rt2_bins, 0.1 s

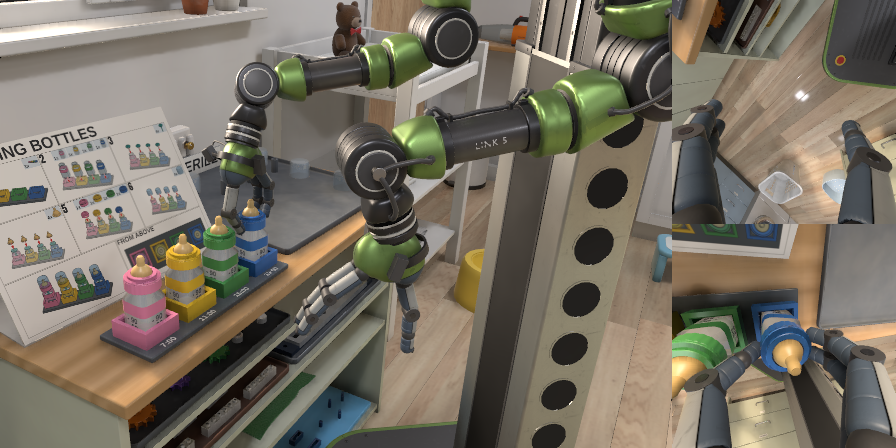R 376 -173 110, -13 -15 -98, -60 -78 20, 46, tips 0 -31 145, 12 31 146, -12 32 146. L 258 220 119, 30 0 -95, -95 0 -30, 126, tips 0 75 145, 12 -74 147, -12 -74 147. Base. Camera 429 911 592, -18 -89 -41, -98 17 5

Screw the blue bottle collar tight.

0 128 128 128 128 128 116 192 128 128 128 128 128 128 128 128 128 128 128 128 128 128 128 0 128 128 128 128 128 128 128 128 128 128 128 128
